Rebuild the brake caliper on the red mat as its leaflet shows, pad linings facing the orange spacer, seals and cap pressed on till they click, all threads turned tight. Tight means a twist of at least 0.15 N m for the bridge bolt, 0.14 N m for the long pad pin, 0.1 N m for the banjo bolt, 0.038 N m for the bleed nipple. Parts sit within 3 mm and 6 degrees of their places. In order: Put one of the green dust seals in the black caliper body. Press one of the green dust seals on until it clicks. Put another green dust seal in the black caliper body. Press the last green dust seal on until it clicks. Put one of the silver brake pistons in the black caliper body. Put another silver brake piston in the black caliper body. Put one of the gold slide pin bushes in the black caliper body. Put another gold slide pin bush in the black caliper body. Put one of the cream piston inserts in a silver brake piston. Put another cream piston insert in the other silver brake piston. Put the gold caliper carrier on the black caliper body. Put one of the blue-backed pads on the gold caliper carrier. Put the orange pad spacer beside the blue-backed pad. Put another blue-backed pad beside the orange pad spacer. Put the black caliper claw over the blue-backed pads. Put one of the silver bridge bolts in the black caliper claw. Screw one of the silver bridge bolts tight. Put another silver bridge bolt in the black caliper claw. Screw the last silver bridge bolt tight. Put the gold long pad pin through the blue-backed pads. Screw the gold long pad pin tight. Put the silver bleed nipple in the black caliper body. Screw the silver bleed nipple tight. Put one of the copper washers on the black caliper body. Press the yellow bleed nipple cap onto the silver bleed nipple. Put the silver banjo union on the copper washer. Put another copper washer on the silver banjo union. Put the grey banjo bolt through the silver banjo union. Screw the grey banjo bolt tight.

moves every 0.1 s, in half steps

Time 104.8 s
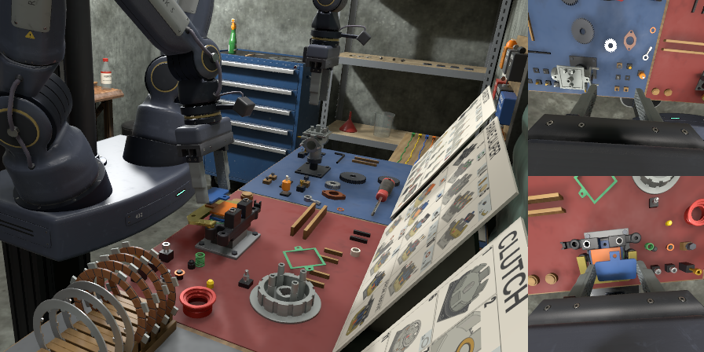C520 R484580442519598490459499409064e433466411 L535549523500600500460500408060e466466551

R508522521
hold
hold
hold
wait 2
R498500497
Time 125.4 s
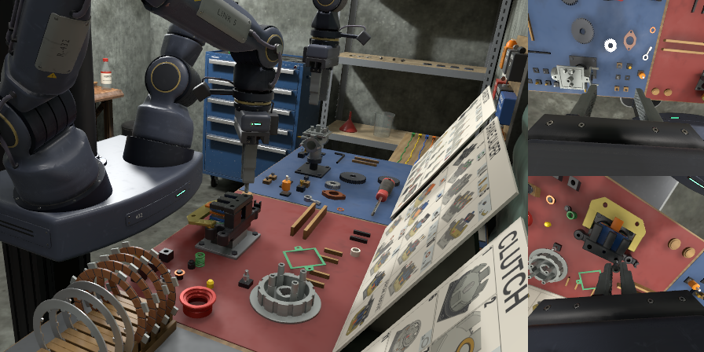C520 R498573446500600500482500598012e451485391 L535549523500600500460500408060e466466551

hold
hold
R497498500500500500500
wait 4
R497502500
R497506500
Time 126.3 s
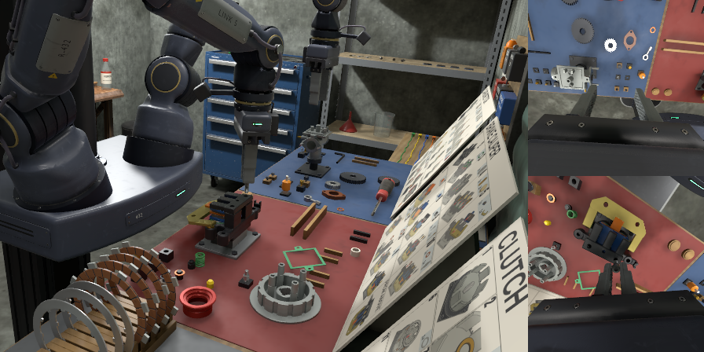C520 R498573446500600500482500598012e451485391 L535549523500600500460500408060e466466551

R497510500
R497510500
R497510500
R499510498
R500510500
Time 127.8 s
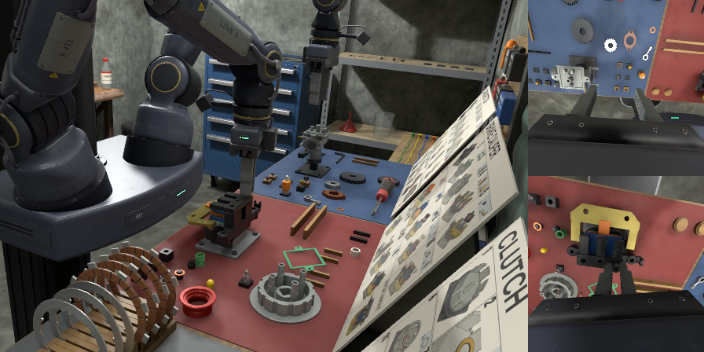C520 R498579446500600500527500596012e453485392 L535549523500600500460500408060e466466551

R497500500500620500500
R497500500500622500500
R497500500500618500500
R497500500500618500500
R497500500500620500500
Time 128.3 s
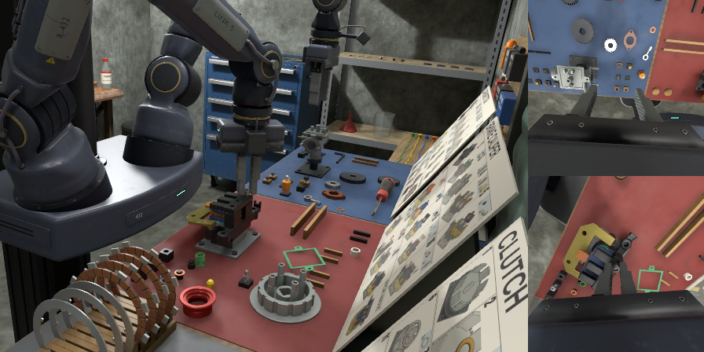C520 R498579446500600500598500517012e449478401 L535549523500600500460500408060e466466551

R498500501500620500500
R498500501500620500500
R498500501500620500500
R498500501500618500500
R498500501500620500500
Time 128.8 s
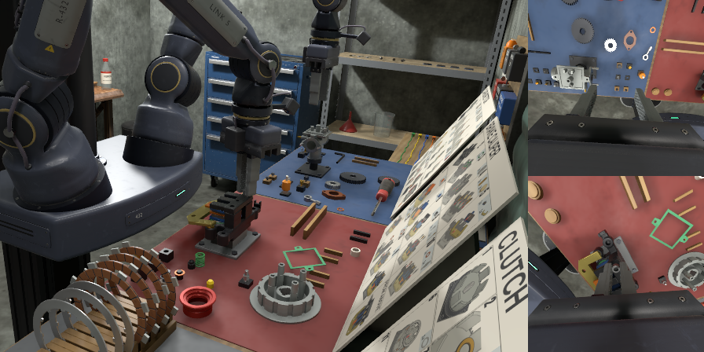C520 R498579446500600500567500426012e447473409 L535549523500600500460500408060e466466551

R498500501500622500500
R498500501500618500500
R498500501500618500500e496490525
R498500501502618499500
R499500498502618499500
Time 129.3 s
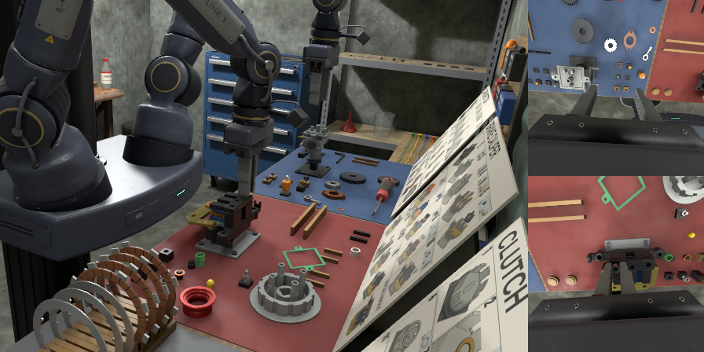C520 R498579446500600500463500407012e445470418 L535549523500600500460500408060e466466551

R499500498500620500500
R499500498500618500500
R499500498499618498500
R497500500497620500500
R497500500500618500500
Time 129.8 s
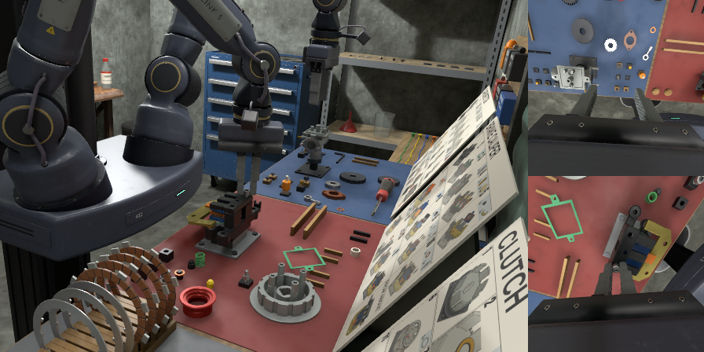C520 R498579446500600500400500493012e443467428 L535549523500600500460500408060e466466551

R497500500500620500500
R497500500500620500500
R497500500500620500500
R496500498500620500500e493502561
R496502498498620501500e490508595
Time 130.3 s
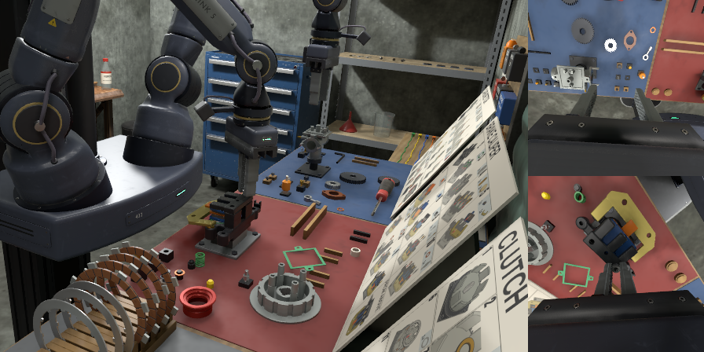C520 R498579446500600501451499587012e441467441 L535549523500600500460500408060e466466551

R496502498498608501500e491518616
R494502499498598501500e493534634
R496500498498576501500e496544627
R497500500498538501500
hold
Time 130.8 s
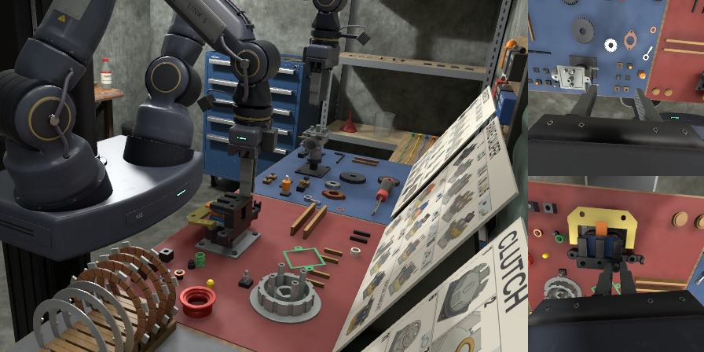C520 R498579446500600500525500597012e439474468 L535549523500600500460500408060e466466551

R497500500500500500500
hold
R497500500500500500510e500504510
R496500498500498500506e500506514
R496500498500476500500e499510520
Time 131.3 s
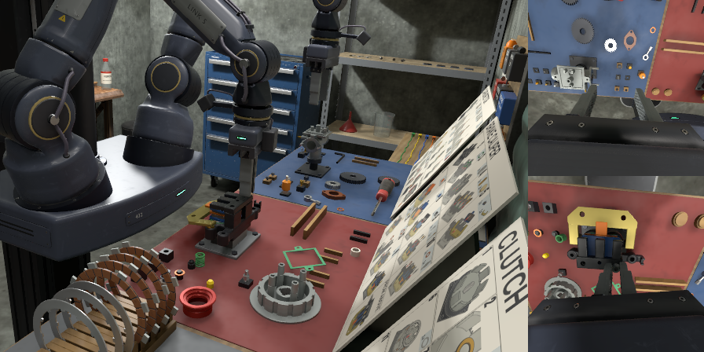C520 R498579446500600500524500597012e439475470 L535549523500600500460500408060e466466551

R497496500500430500500e497502507
R497496500500394500500
R496498498500384500500
R497498500500382500500e501470431
R500498500500382500500
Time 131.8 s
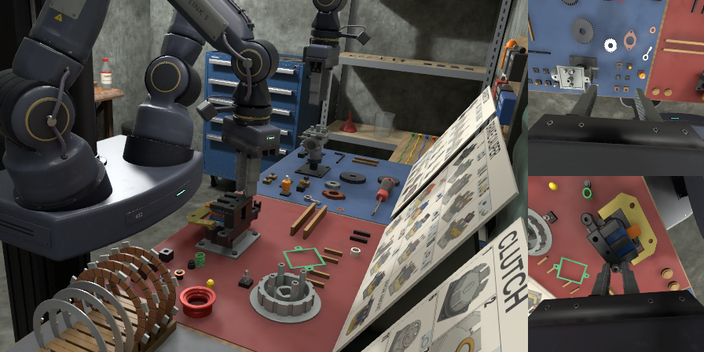C520 R498579446500600500430500572018e439471461 L535549523500600500460500408060e466466551

R499498498502380499500
R497498500502382499500
R497498500500382500500
R497498500500382500500
R499498498500380500500
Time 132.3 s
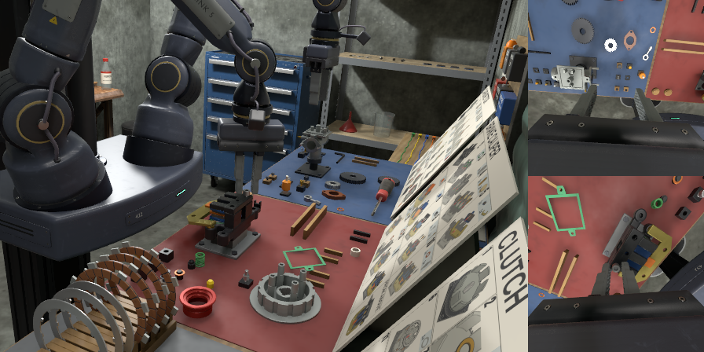C520 R498579446500600500402500480018e440467445 L535549523500600500460500408060e466466551

R497498500500380500500
R497498500500382500500
R497500500500382500500
R497500500500382500500
R497498500500380500500
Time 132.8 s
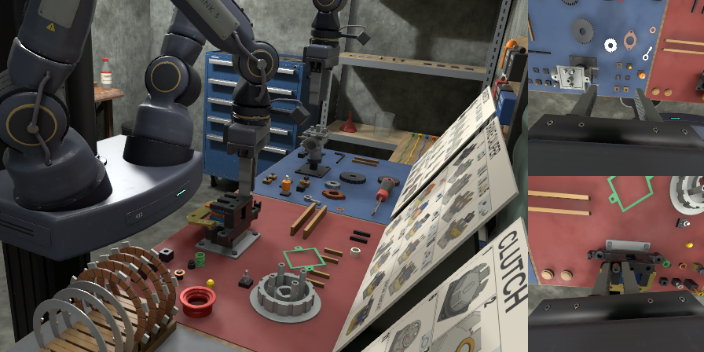C520 R498579446500600500487500401018e442467432 L535549523500600500460500408060e466466551

R497498500500380500500
R497500500500382500500e507506468
R497500500500380500500
R497498500500380500500
R499498498500382500500
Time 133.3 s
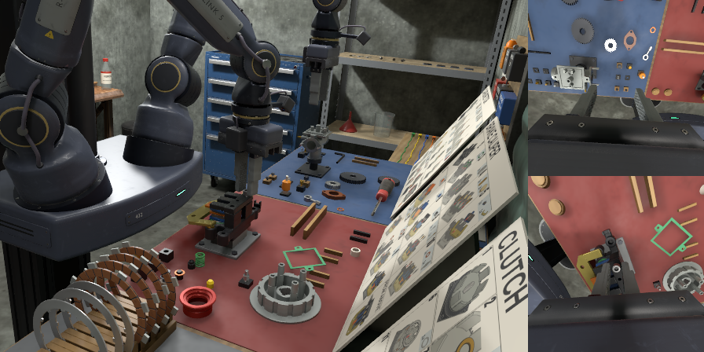C520 R498579446500600500583500444018e443468422 L535549523500600500460500408060e466466551

R499498498500382500500
R497500500500380500500
R497500500500382500500
R497500500500380500500
R497498500499380498500
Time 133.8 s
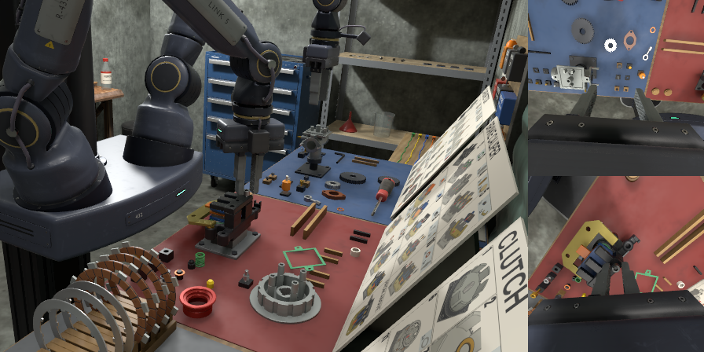C520 R498579446500600500586500551018e446472412 L535549523500600500460500408060e466466551

R497498500499382498500
R497500500500382500500e509514474
R498500501500380500500
R498500501500382500500
R497498500500404500489
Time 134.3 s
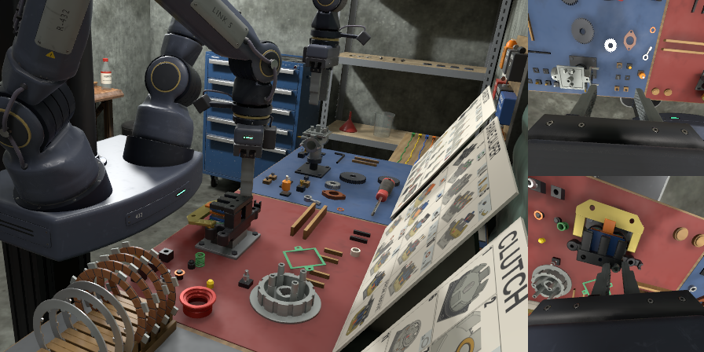C520 R498579446500600500494500600018e448476405 L535549523500600500460500408060e466466551

R499498498500450500500
R497500500500486500500
hold
hold
hold
R497500500500524500500
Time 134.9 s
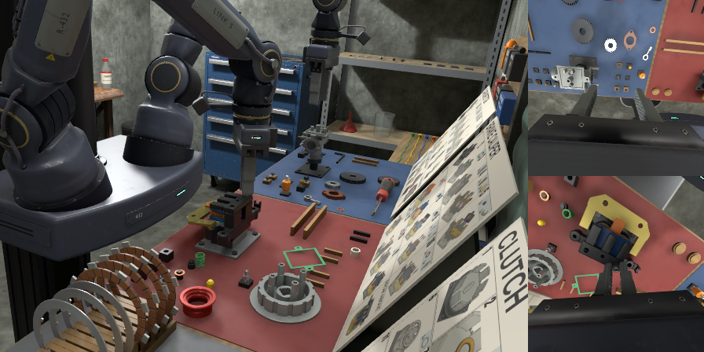C520 R498579446500600500481500598012e449477403 L535549523500600500460500408060e466466551

R497500500500570500500
R497500500500606500500
R497500500500620500500
R497500500500618500500
R497500500500616500500
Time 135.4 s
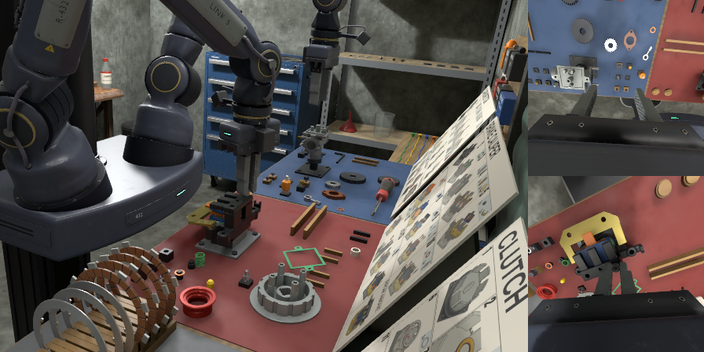C520 R498579446500600500573500568012e447473409 L535549523500600500460500408060e466466551

R497500500500618500500
R497500500500618500500
R497500500500618500500e493486539
R497500500500622500500
R497500500500620500500
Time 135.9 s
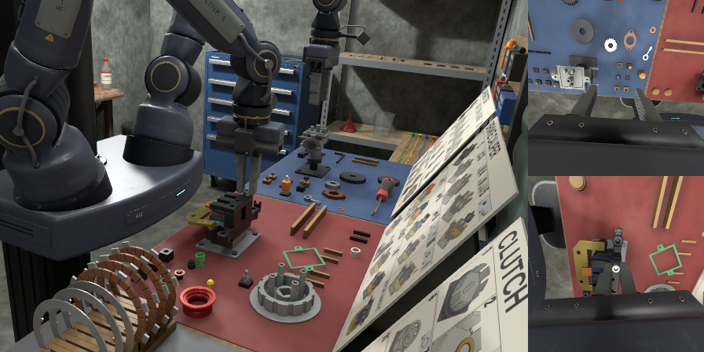C520 R498579446500600500593500464012e444469419 L535549523500600500460500408060e466465551

R497500500500618500500
R497500500500618500500
R497500500500618500500
R497500500500620500500
R497500500500620500500
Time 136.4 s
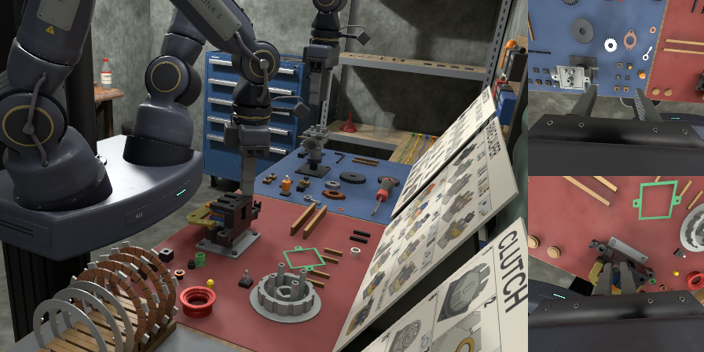C520 R498579446500600500509500400012e443467428 L535549523500600500460500408060e466466551

R497500500500620500500
R497500500500620500500e493498549
R497500500500620500500
R497500500500620500500
R497500500500620500500
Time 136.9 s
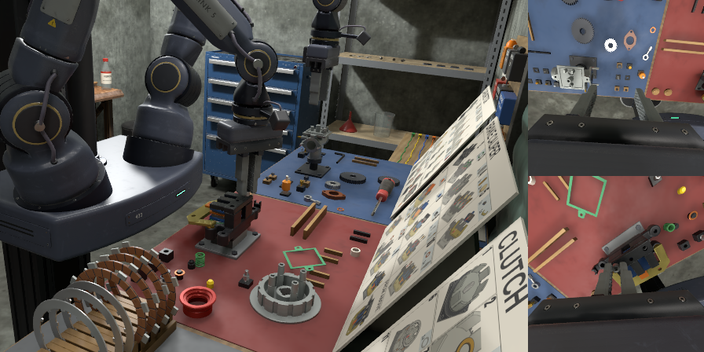C520 R498579446500600500420500441012e441467440 L535549523500600500460500408060e466466551

R497500500500618500500
R497500500500618500500
R497500500500616500500
R497500500500620500500
R497500500498620501500
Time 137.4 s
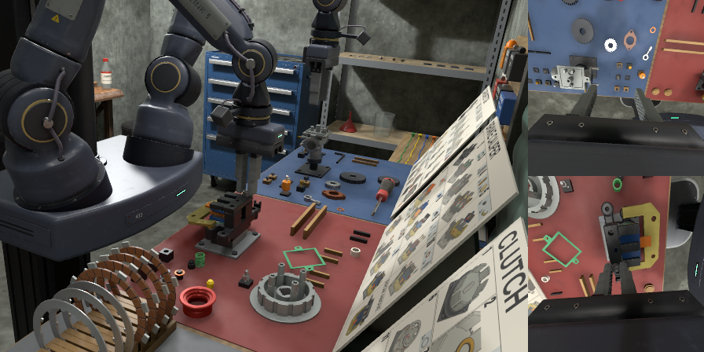C520 R498579446500600501411500545012e439468453 L535549523500600500460500408060e466466551

R497500500498620501500
R497500500499620498500
R497500500499620498500
R496502498500618500500e503540581
R497500500500596500500e504552590
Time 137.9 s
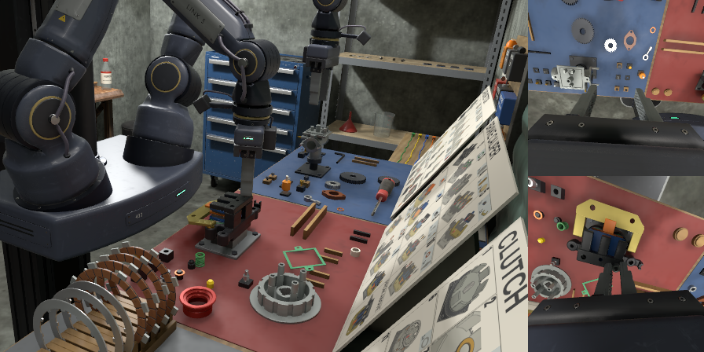C520 R498579446500600501503499600012e439475471 L535549523500600500460500408060e466466551

R497500500498548501500
hold
R497500500500500500500
hold
R497500500500500500510
R497500500500500500505e502508510
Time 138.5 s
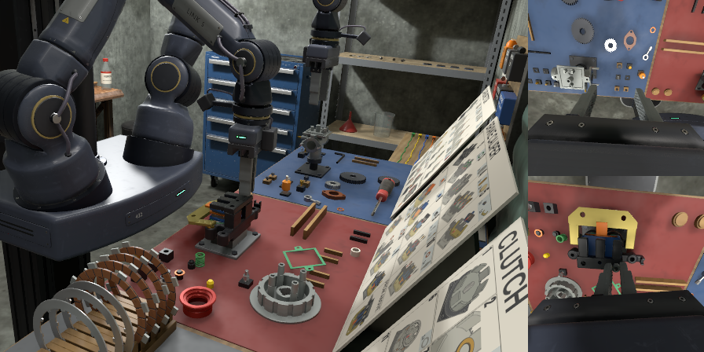C520 R498579446500600500524500597012e439479478 L535549523500600500460500408060e466466551

Re502510513
hold
R498500497500476500500e500502500
R498500497500430500500
R496498498500396500500
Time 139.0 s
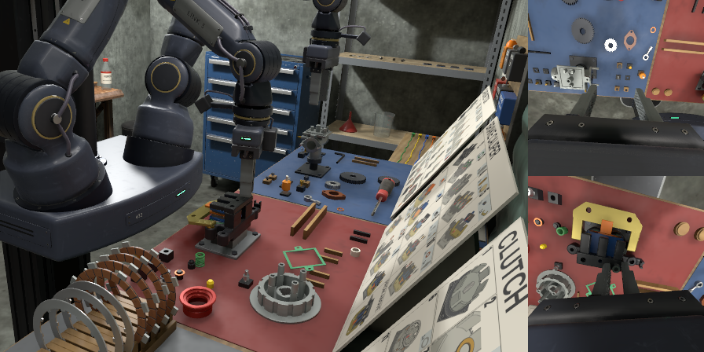C520 R498579446500600500501500600017e439480478 L535550523500600500460500408060e466466551

R497498500502382499500
R497498500500382500500
R497498500500380500500
R497498500500380500500
R497498500500380500500
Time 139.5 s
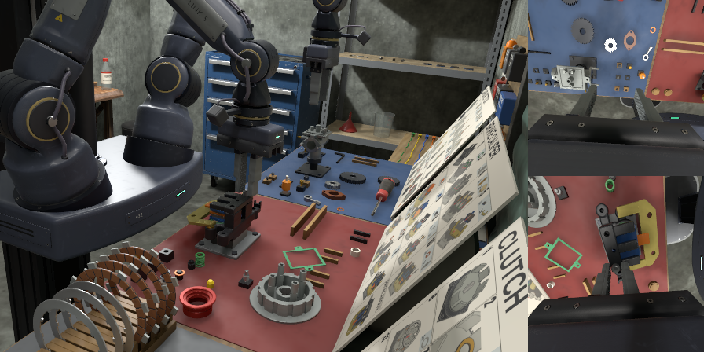C520 R498579446500600500410500544017e439471461 L535549523500600500460500408060e466466551

R499498498500384500500
R499498498500384500500
R497500500500382500500
R497500500500378500500
R497498500500382500500
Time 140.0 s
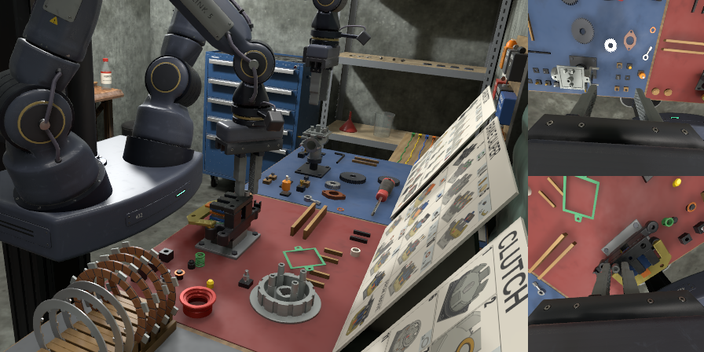C520 R498579446500600499420500439017e440467446 L535549523500600500460500408060e466466551

R497498500501380502500
R497498500501380502500
R497498500500382500500
R497500500500380500500
R497500500500382500500e508502465
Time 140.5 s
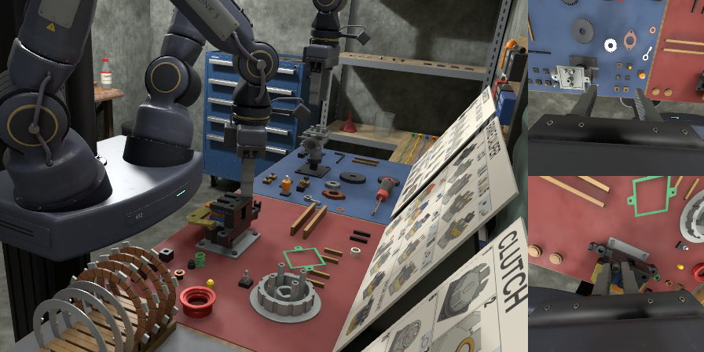C520 R498579446500600500520500402017e442467432 L535549523500600500460500408060e466466551

R499498498500380500500
R497498500500378500500
R497500500500380500500
R497500500500382500500
R497498500500380500500
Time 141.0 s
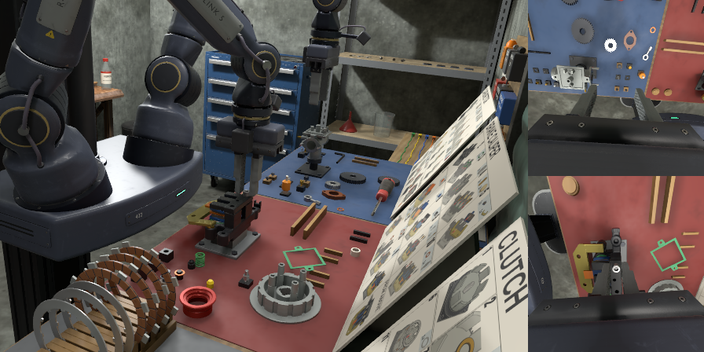C520 R498579446500600500597500475017e444469422 L535549523500600500460500408060e466466551

R497498500500380500500
R499500498500382500500
R497500500500382500500e507510471
R498498501500380500500
R498498501500380500500
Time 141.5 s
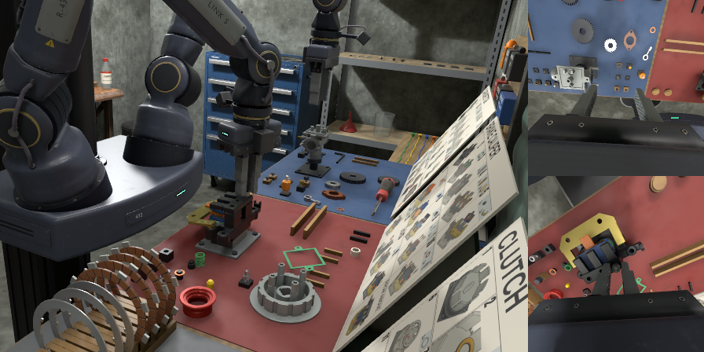C520 R498579446500600500573500569017e446472413 L535549523500600500460500408060e466466551

R499500498500382500500
R497500500502380499500
R497500500502404499490
R497498500500448500500
R497498500
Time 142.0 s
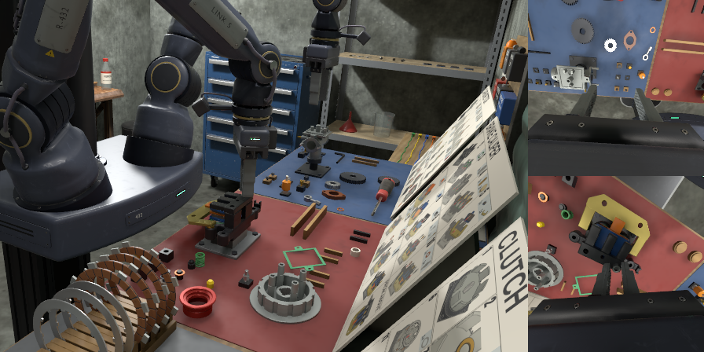C520 R498579446500600500483500598017e448475406 L535549523500600500460500408060e466466551

hold
R497500500500500500500
hold
R497500500500522500500
R497500500500570500500
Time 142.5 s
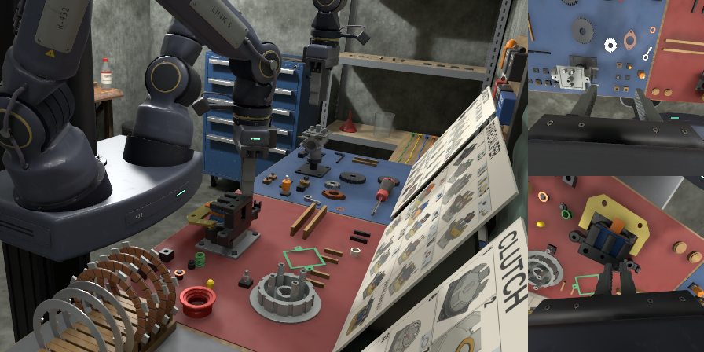C520 R498579446500600500487500599012e448475406 L535549523500600500460500408060e466466551

R497500500500606500500e492484535
R497500500500618500500
R497500500500620500500
R497500500500622500500
R497500500500622500500
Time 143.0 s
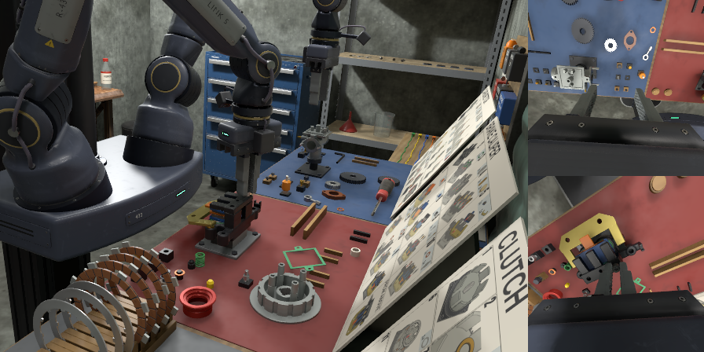C520 R498579446500600500580500560011e446471415 L535549523500600500460500408060e466466551

R497500500500620500500
R497500500500618500500
R497500500500620500500e493488542
R497500500500618500500
R497500500500620500500
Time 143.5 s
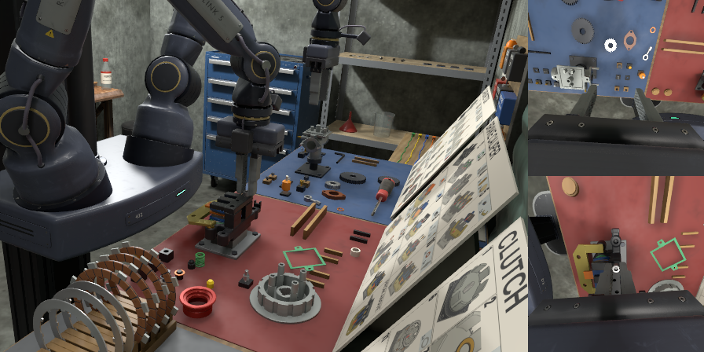C520 R498579446500600500588500453011e443468424 L535549523500600500460500408060e466466551

R497500500500618500500
R497500500500618500500
R497500500500618500500
R497500500500620500500
R497500500500618500500
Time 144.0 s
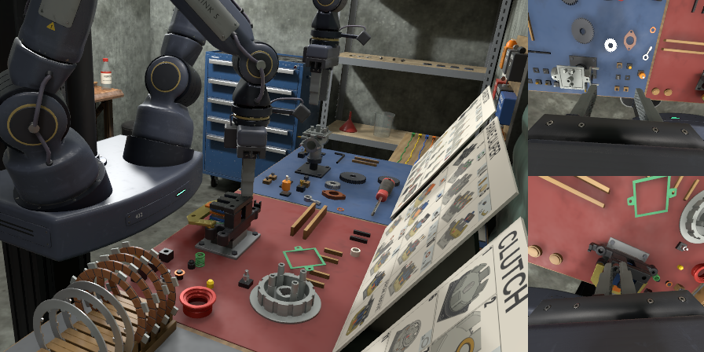C520 R498579446500600500498500400011e442467435 L535549523500600500460500408060e466466551

R497500500500620500500e495502552
R497500500500618500500
R497500500500618500500
R497500500500622500500
R497500500500618500500
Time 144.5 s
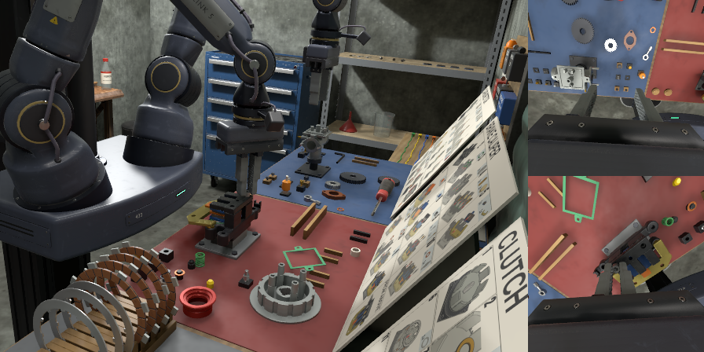C520 R498579446500600500409500460011e440467448 L535549523500600500460500408060e466466551

R497500500500618500500
R497500500500618500500e497516563
R497500500500620500500
R497500500499620498500
R497500500499618498500
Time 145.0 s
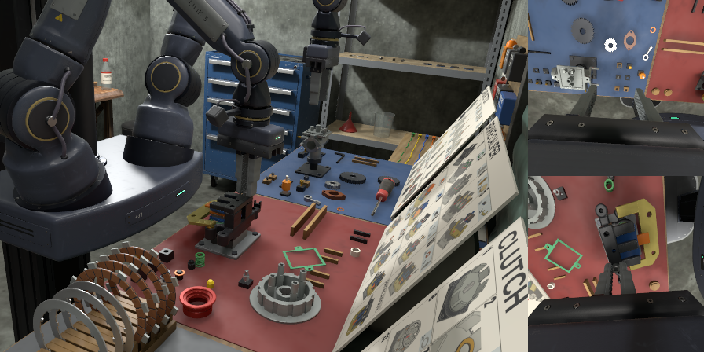C520 R498579446500600500423500564011e439472464 L535549523500600500460500408060e466466551

R497500500500620500500
R497500500500618500500
R497500500500620500500
R497500500500598500500
R497500500500550500500
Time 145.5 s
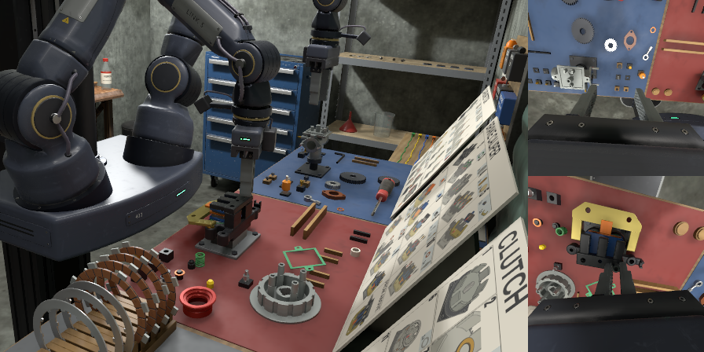C520 R498579446500600500518500598011e439480479 L535549523500600500460500408060e466466551

hold
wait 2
R497500500500500500500
R497500500500500500510
R497500500498500501506
R497500500498478501500
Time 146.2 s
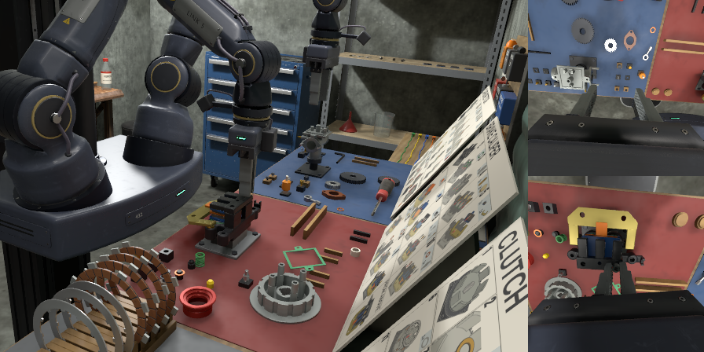C520 R498579446500600500524500597011e439481480 L535549523500600500460500408060e466466551

R497500500500430500500
R497500500502394499500
R498498497500382500500e498468445
R498498497500380500500
R499498498500380500500
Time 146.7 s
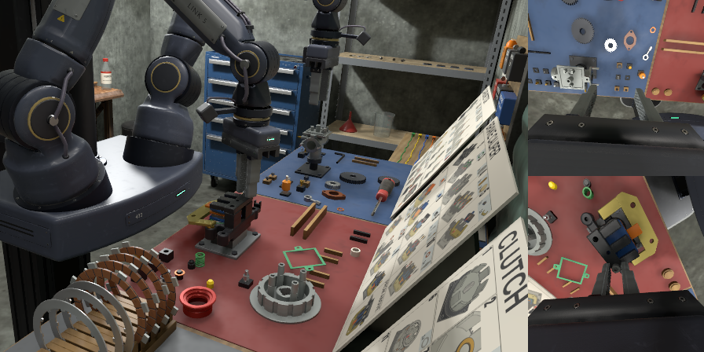C520 R498579446500600500431500573017e439473467 L535549523500600500460500408060e466466551

R497498500500380500500
R497498500500378500500
R497498500500382500500
R497498500500382500500
R497498500501382502500e506490449
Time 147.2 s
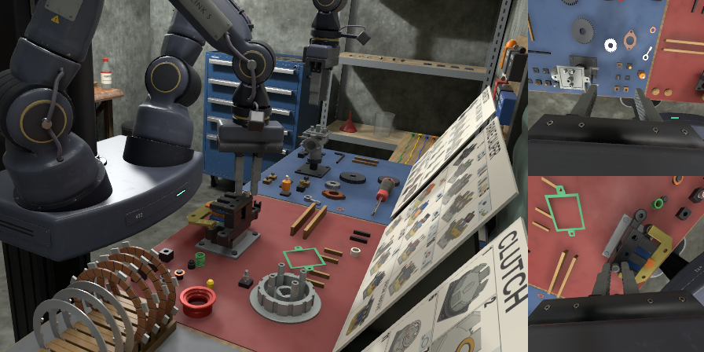C520 R498579446500600499405500469017e439468451 L535549523500600500460500408060e466466551

R499500498501380502500
R499500498500382500500
R497498500500382500500
R496498501500382500500
R497498500500382500500
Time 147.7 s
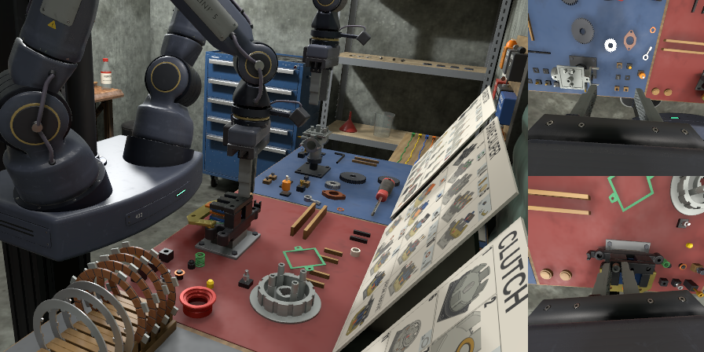C520 R498579446500600500486500401017e441467437 L535549523500600500460500408060e466466551

R497498500500382500500
R497500500500380500500
R497500500500378500500e509506464
R499498498500382500500
R499498498500382500500
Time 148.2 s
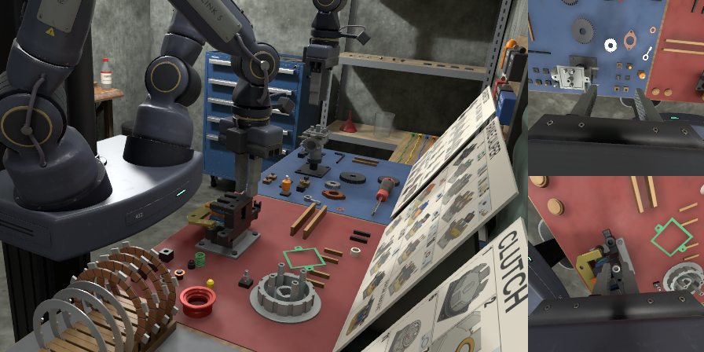C520 R498579446500600500584500445017e443468426 L535549523500600500460500408060e466466551

R497500500500382500500
R497500500500384500500
R497498500500384500500
R497498500500382500500
R498498501500380500500e508510473
